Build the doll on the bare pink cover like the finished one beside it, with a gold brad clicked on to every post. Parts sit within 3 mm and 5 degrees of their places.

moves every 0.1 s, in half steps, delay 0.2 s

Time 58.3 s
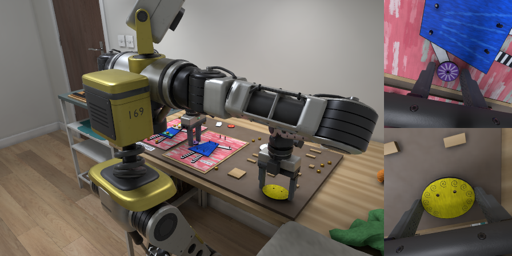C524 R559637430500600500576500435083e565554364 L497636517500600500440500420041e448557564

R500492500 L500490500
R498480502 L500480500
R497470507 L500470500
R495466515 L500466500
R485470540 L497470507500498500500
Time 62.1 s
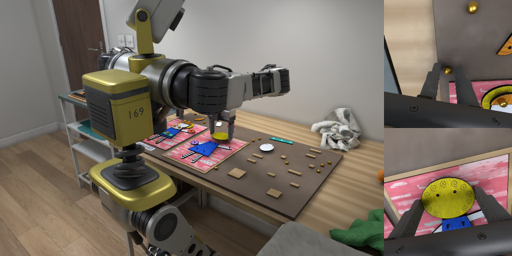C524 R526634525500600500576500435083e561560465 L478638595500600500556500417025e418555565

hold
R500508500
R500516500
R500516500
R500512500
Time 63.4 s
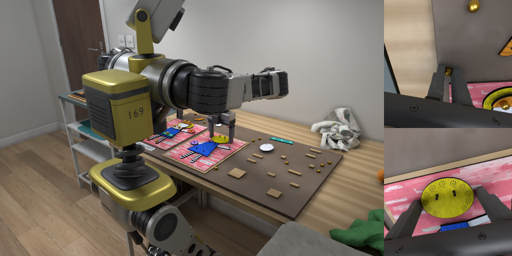C524 R526637525500600499576500435090e560562465 L478638595500600500556500417012e419555565

R500468500 L503462495
R502462500500500500497 L503456485
R506466501500496500497 L509460462e485478499
R514474499500490500491 L516470436e487482498
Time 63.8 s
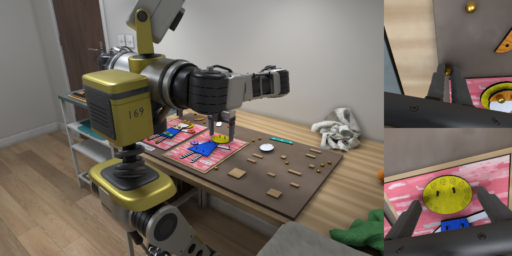C524 R525632525500600499576500435089e561559464 L478633594500600500556500417012e416553565

R536484497500474500500 L520482418e492490500
R558492496500456500486 L522490408e500494498
R577498497500442500500 L524496404e506494501
R587500497500434500486 L523498402e515496503
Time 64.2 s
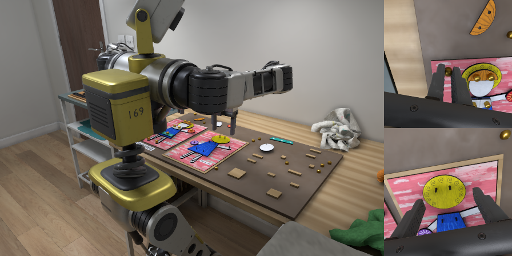C524 R529627524500600499582500442078e563557463 L481627583500600500556500417012e415551565

R591500496500432500500 L524500404e521498504
R591500494500430500486 L524502404
R591500494500430500500 L524500404
R589500495500430500497e512496479 L524500404
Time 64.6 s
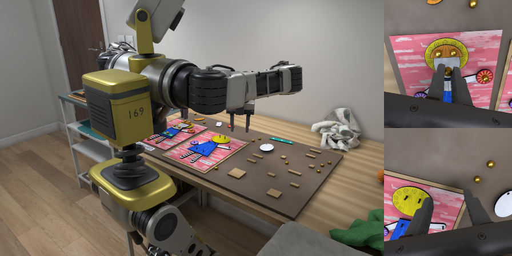C524 R547627524500600499599500485050e568556457 L486627562500600501556500417012e418550565

R589502495502430500500e510498488 L524500404
R591502496502430500500e506502491 L524502404
R589504496500432498500 L522504404
R585506495500434498500 L522508408
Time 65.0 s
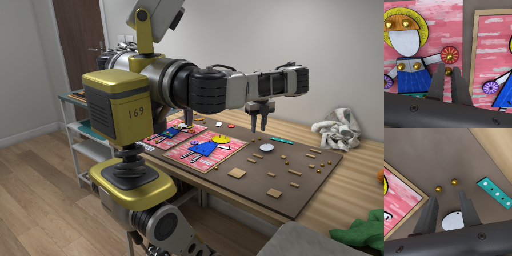C524 R569627523500600500591500542033e571557452 L492627538500600501556500417012e431551566

R571512496500444500500 L519512423
R556514497500456500500 L515512440e551510492
R535510499502472498500 L509508464e533506493
R516504501502484498500 L504506481e518502496
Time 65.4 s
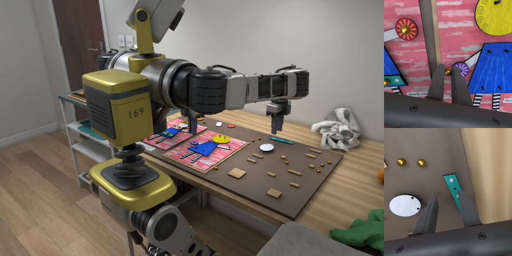C524 R585629522499600500568501574033e570559453 L496628522500600500556500417012e442553565

R506502501
hold
L500502500500498500500
hold
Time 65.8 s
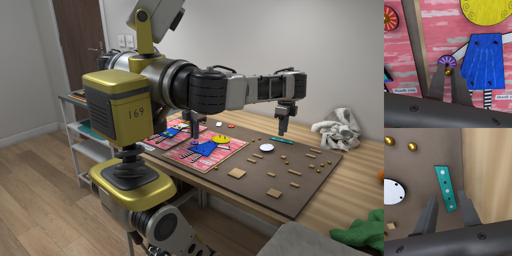C524 R590630522500600500556500583033e570560454 L498630516500600500556500417012e448554564

hold
L498504502
L496510503
L498516500
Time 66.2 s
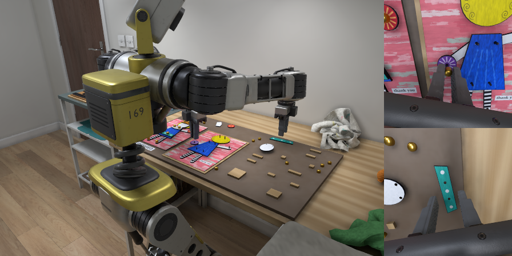C524 R589630522500600500556500583033e570560454 L498630516500600500557500418012e448554564

L498516500
L500514500
L500512500
L500510500
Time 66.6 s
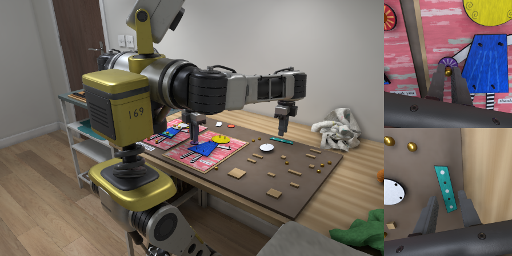C524 R589630522500600500556500583033e570560454 L497633517500600500557500418012e447556564

L500508500
L500510500
L500514500
L500518500
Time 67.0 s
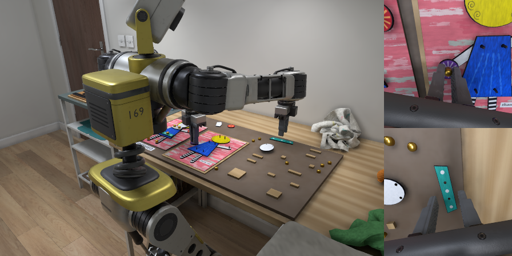C524 R589630522500600500556500583033e570560454 L497635517500600500557500418012e448557564

L500522500
L500522500
L500524500
L500522500
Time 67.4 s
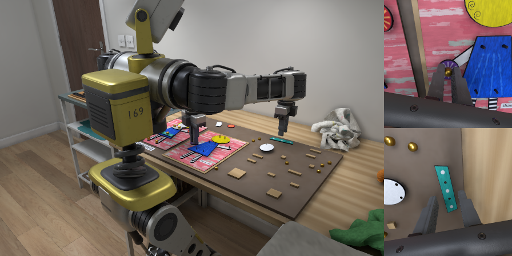C524 R589630522500600500556500583033e570560454 L497635517500600501557500417012e448557564

R500504502 L500520500
R500512500 L500516500
R500524500 L500510500
R500532500 L500504500
R500536500 L500500500
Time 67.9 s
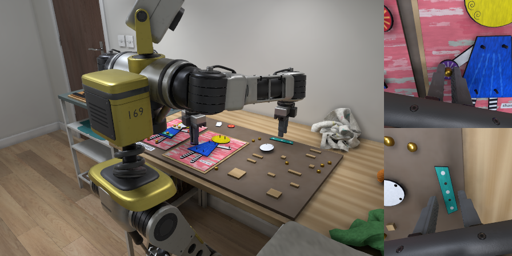C524 R589633521500600500556500583033e569561454 L497635517500600500556500417012e448557564

R500528500 L500496500
R500520500
L500496500
R500506500
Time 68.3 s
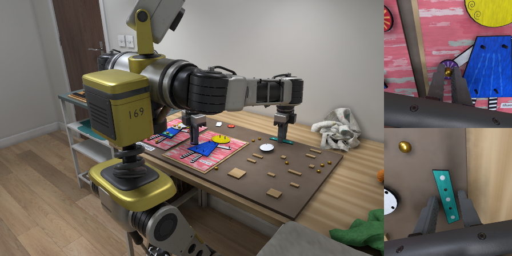C524 R589638522500600500556500583033e568564455 L497635517500600500557500418012e448557564

hold
L500498500
hold
R500506500500500500500 L500500500
L500502500
hold
L500502500
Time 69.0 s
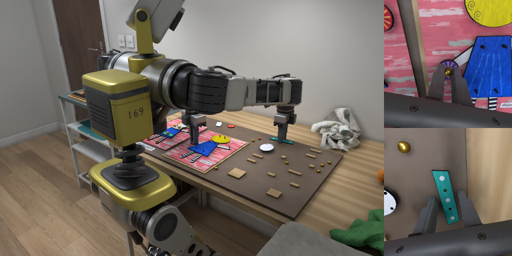C524 R589639522500600500556500583033e568565455 L497635517500600500557500418012e448557564

R500506500500500500484 L500500500500500500510
L500500500500500500507
hold
hold
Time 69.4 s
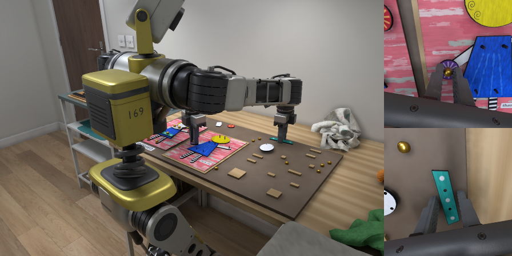C524 R589639522500600500556500583021e568565455 L497635517500600500557500418022e448557564

R500504498500500500495
R500492498 L500492500
R498480498 L500482500
R494464499 L500474500
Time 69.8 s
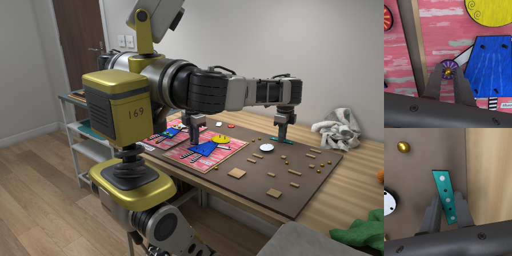C524 R589639522500600500556500583021e568565455 L497635517500600500557500418019e448557564

R483456495e517468482 L500472502
R459460490500502500500e522466475 L503476505500498500500
R433472481e524472465 L509480515500494500505
R412482477500504500500e520480467 L522488536500486500500e493486504
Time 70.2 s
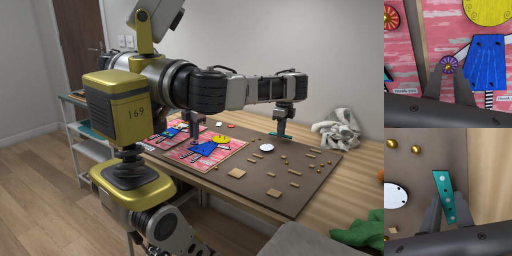C524 R586631521500600500557499583021e570561453 L497629517500600500557500418019e447555564

R399490473498504502500e513486475 L532494559500478500507e493488504
R393496473498504502500e509492482 L542498575500470500500
R393500473e503494495 L547500584500464500506
R394502472500504500500 L550500588500464500500
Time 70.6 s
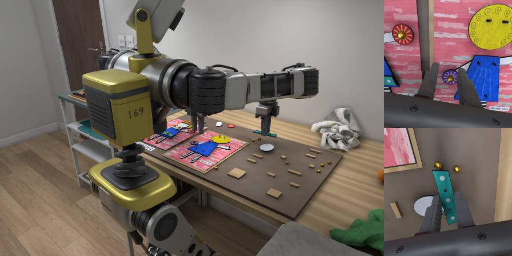C524 R567627515500600500559500581021e575556446 L502627526500600500567500425030e445552565

R394500472 L550500588500464500503
R394500472500504502500 L550500588500464500500
R393502474498504502500 L551502590500464500500
R393502474498504500500e482502534 L550504588502464500500e531504490
